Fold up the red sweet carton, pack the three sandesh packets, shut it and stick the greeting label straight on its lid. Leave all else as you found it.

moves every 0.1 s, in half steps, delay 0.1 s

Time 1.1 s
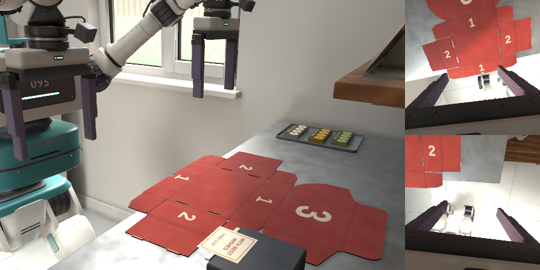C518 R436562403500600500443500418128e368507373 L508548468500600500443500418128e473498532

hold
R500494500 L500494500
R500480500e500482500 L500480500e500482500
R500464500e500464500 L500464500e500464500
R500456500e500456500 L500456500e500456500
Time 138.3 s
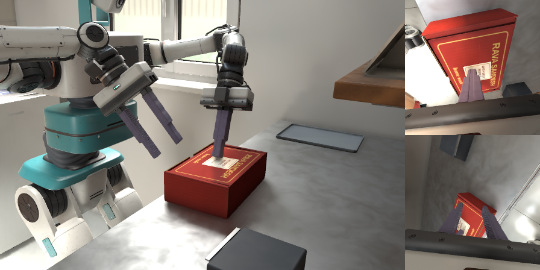C518 R483570427560579486423561518050e379519398 L511586459486587454588490453000e521520565

L515468521
L529452535500500500516e499478537
L540452551
L546458559500500500509
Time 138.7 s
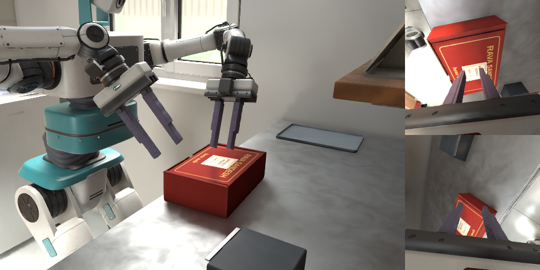C518 R483570427560579486423561518050e379519398 L516579465486588455588490453041e521517572

L549460560
L544464556
L533472542
L523482527
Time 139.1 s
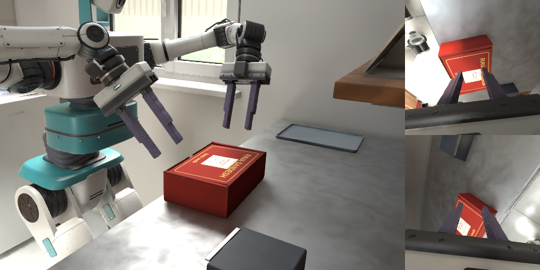C518 R483570427560579486423561518050e379519398 L526570478485588454588490453050e521517583

L511492512
hold
L500500500
hold
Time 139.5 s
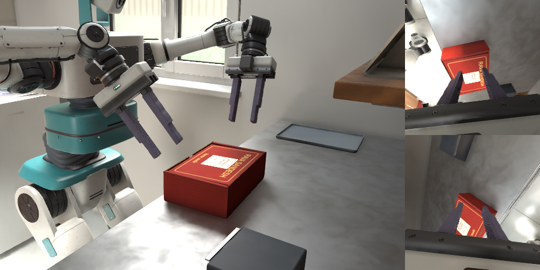C518 R483570427560579486423561518050e379519398 L528569480485588454588490453050e521516584

hold
hold
hold
hold
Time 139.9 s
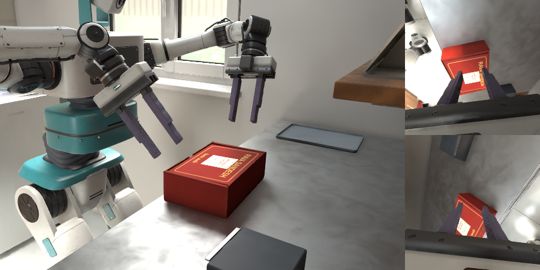C518 R483570427560579486423561518050e379519398 L528569480485588455588490453050e521516584

hold
hold
hold
hold
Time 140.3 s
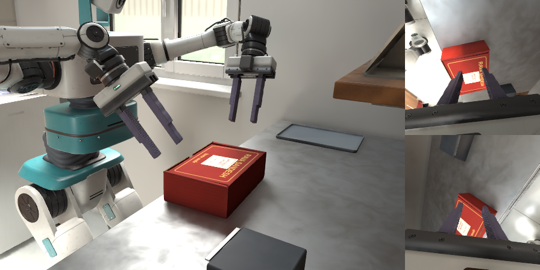C518 R483570427560579486423561518050e379519398 L528569480485588455588490453050e521516584

done
